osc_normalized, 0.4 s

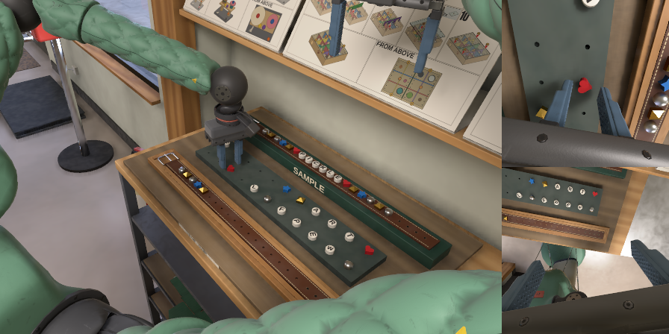R 509 -389 460, 0 0 -100, 0 -100 0, 110. L 665 -50 58, 0 0 -100, -83 56 0, 33. Camera -80 -501 683, 71 37 -59, 47 -88 1

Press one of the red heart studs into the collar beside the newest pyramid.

[0.002, 0.001, -0.001, 0.000, 0.000, 0.000, -1.00, 0.000, 0.001, -0.073, 0.000, 0.000, 0.000, 0.40]
